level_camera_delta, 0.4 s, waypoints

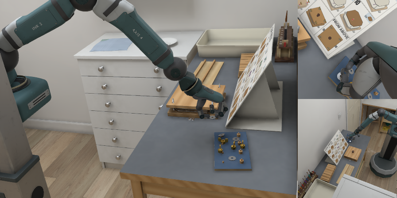R 144 640 1097, 0 100 0, 100 0 -2, 8, tips 18 30 107, 18 62 109, 6 45 64. Base. Camera 711, -5 44 90, 99 12 0

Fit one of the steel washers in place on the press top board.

R509487597500484500492t500503498i501494497m500500500 B500500500
